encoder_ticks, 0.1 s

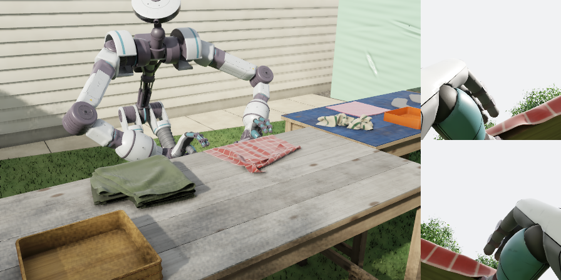R joints 90 40 -115 107 -83 -91 127, 668 -37 808, 95 31 -6, 5 2 100, 37, tips 22 19 153, 29 76 155, 6 77 154. L joints 65 66 -84 106 -96 -79 147, 666 310 809, 98 -19 -6, -6 1 -100, 33, tips 21 -18 154, 30 -71 154, 6 -71 154. Torso joints 370. Base. Camera 2004 -803 1383, -81 48 -33, 52 86 -2
3074,2499,735,3269,1106,1013,3496,37,22,19,153,29,76,155,6,77,154,2787,2794,1092,3254,953,1148,3716,33,21,-18,154,30,-71,154,6,-71,154,370,0,0,2048

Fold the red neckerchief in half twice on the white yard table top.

3072,2498,735,3266,1105,1013,3497,33,22,19,153,29,71,155,6,72,154,2786,2792,1092,3251,952,1147,3717,29,21,-18,154,30,-67,155,6,-66,154,370,0,0,2048
